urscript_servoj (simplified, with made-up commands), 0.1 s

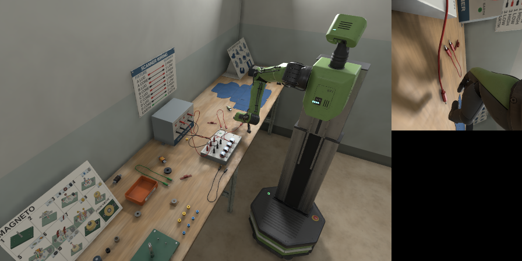R joints -60 46 113 -104 94, -54 -484 38, -76 -15 -64, 16 -99 4, 13, tips 17 27 106, 17 67 107, 6 43 74, -10 40 66. Torso joints 795. Base. Camera 1285 166 1059, -62 -50 -61, -62 79 -1
servoj([-1.0504, 0.8075, 1.9801, -1.8123, 1.6457])
rq_move(221)
set_thumb([0.017, 0.027, 0.106])
set_index([0.017, 0.067, 0.107])
set_middle([0.006, 0.043, 0.074])
set_ring([-0.010, 0.040, 0.066])
set_torso([0.795])
set_base([0.000, 0.000, 0.0000])

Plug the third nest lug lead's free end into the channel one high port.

servoj([-0.9942, 0.7652, 1.9080, -1.7806, 1.5929])
set_thumb([0.017, 0.027, 0.107])
set_middle([0.006, 0.044, 0.074])
set_ring([-0.010, 0.041, 0.066])
set_base([0.000, 0.000, -0.0003])
